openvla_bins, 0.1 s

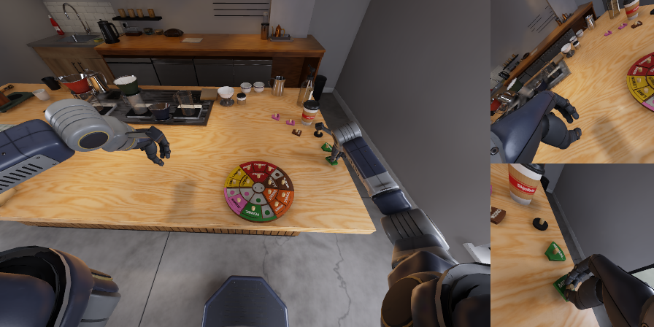R 401 -24 740, 0 65 76, 76 -49 42, 6, tips 15 36 125, 24 56 125, 6 59 125, -10 40 65, -21 39 58. L -258 -16 511, 0 65 76, -5 76 -65, 15, tips 15 -32 125, 24 -62 126, 6 -61 125, -9 -40 66, -21 -39 59. Base. Camera 1531, 0 -65 -76

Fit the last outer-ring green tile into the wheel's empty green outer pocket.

128 123 123 128 128 128 10 128 128 128 128 128 128 128 128 128 128 128 128 128 128 128 128 128 128 128 128 128 40 128 128 128 128 128 128 128 128 128 128 128 128 128 128 128 128 128 128
